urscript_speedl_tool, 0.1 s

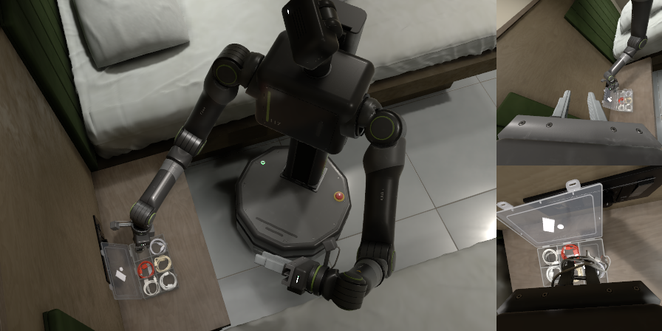R -372 1706 544, -22 95 -22, -28 16 95, 18. L 45 1141 335, -88 25 42, 42 82 39, 33. Camera 1843, 1 89 45, 100 -1 0

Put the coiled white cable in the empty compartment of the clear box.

speedl(in_tool([-0.018, 0.011, 0.066, 0.01, 0.01, 0.35]), a=5) # right
rq_move(203) # right
speedl(in_tool([0.000, 0.000, 0.000, 0.00, 0.00, 0.00]), a=5) # left
rq_move(180) # left
